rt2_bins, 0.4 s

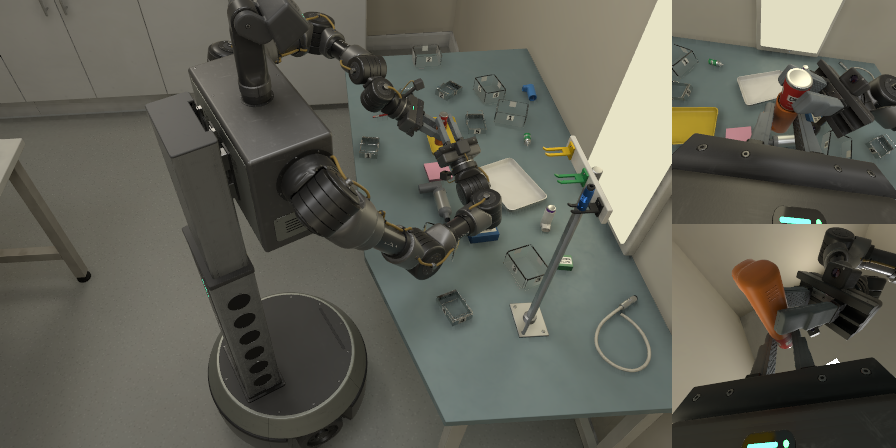R 570 23 295, 8 86 50, -100 9 1, 22. L 567 32 249, 68 -52 -52, -60 -80 0, 27. Base. Camera -223 -899 1255, 29 58 -76, 88 -47 -3

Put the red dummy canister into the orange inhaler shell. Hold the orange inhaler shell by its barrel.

0 128 128 126 128 128 128 255 128 128 128 128 128 128 255 128 128 128
